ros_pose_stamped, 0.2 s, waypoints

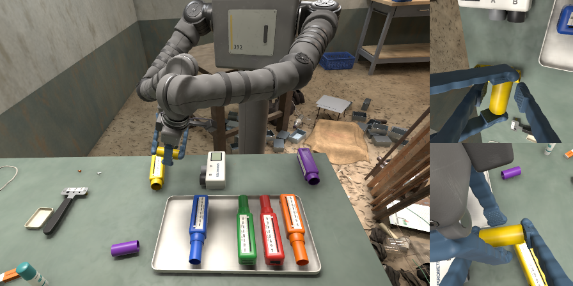R 602 -125 158, 62 -1 -79, 24 -95 19, 64. L 601 -119 156, -21 -38 -90, 94 17 -29, 45. Camera 1073 225 609, -74 -31 -60, -35 94 -6
right_pose: {position: {x: 0.6016, y: -0.1253, z: 0.1583}, orientation: {x: 0.934, y: 0.145, z: 0.321, w: 0.053}}
right_gripper: {position: 0.0635}
left_pose: {position: {x: 0.6008, y: -0.1190, z: 0.1564}, orientation: {x: 0.606, y: 0.764, z: -0.217, w: 0.037}}
left_gripper: {position: 0.0454}

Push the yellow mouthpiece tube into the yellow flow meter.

right_pose: {position: {x: 0.6014, y: -0.1252, z: 0.1583}, orientation: {x: 0.936, y: 0.143, z: 0.316, w: 0.050}}
right_gripper: {position: 0.0500}
left_pose: {position: {x: 0.6000, y: -0.1200, z: 0.1535}, orientation: {x: 0.608, y: 0.763, z: -0.218, w: 0.037}}
left_gripper: {position: 0.0144}
